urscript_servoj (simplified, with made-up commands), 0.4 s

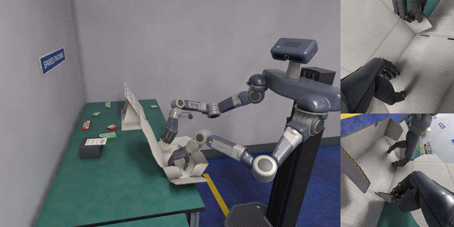R joints 36 61 -54 66 77 -73 -77, 630 -176 895, 39 -1 -92, 11 99 3, 0, tips 15 37 124, 25 48 125, 4 51 124, -12 54 120, -27 49 109. L joints 16 60 -70 71 41 -62 23, 604 3 837, 0 0 -100, -89 45 0, 44, tips 15 -17 124, 21 -76 125, 4 -76 125, -13 -77 121, -28 -79 109. Torso joints 532. Base. Camera 863 977 1552, -19 -91 -38, -98 20 1
right: servoj([0.6237, 1.0579, -0.9436, 1.1540, 1.3412, -1.2678, -1.3502])
right: rq_move(255)
right: set_thumb([0.015, 0.037, 0.124])
right: set_index([0.025, 0.048, 0.125])
right: set_middle([0.004, 0.051, 0.124])
right: set_ring([-0.012, 0.054, 0.120])
right: set_little([-0.027, 0.049, 0.109])
left: servoj([0.2801, 1.0514, -1.2246, 1.2436, 0.7210, -1.0874, 0.4099])
left: rq_move(139)
left: set_thumb([0.015, -0.017, 0.124])
left: set_index([0.021, -0.076, 0.125])
left: set_middle([0.004, -0.076, 0.125])
left: set_ring([-0.013, -0.077, 0.121])
left: set_little([-0.028, -0.079, 0.109])
set_torso([0.532])
set_base([0.000, 0.000, 0.0000])

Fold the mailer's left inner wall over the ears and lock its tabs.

right: servoj([0.6318, 1.0437, -0.9497, 1.1745, 1.3317, -1.2629, -1.3485])
right: set_thumb([0.017, 0.055, 0.117])
right: set_index([0.020, 0.036, 0.120])
right: set_middle([0.004, 0.049, 0.123])
right: set_ring([-0.012, 0.054, 0.121])
right: set_little([-0.028, 0.050, 0.109])
left: servoj([0.2851, 1.0692, -1.2105, 1.2687, 0.7288, -1.1257, 0.4142])
left: rq_move(138)
left: set_thumb([0.016, -0.018, 0.125])
left: set_little([-0.028, -0.080, 0.109])
set_base([0.000, 0.000, 0.0002])
